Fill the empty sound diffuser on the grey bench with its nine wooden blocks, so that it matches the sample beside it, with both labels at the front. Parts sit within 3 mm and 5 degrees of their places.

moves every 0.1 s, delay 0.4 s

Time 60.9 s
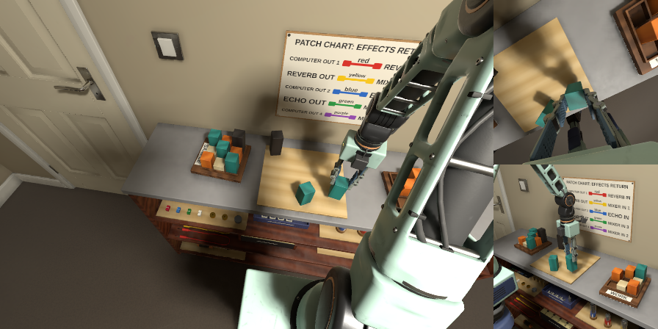C554 R577655346500600501593500464039e557515298

R550485502500494499500
R550485501500494499500
R550486501500494500500
R551487502500494500500
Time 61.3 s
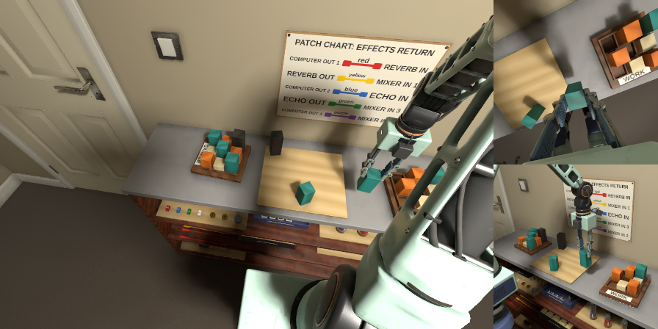C554 R598645347499600500596501472039e565514294

R551489502501494499500
R550492501501494499500
R540498501500496499500
R527505501500498499500
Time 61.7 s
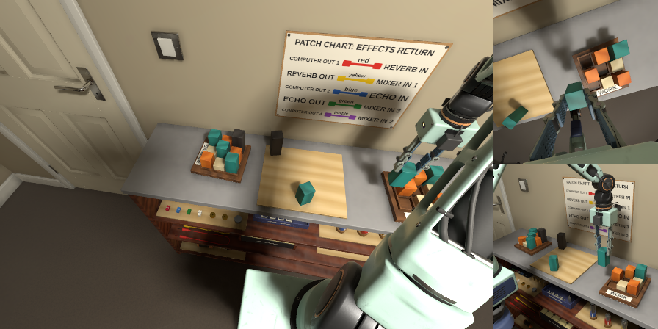C555 R620638348499600499598501482039e574518294

R514505501
hold
hold
R499499500
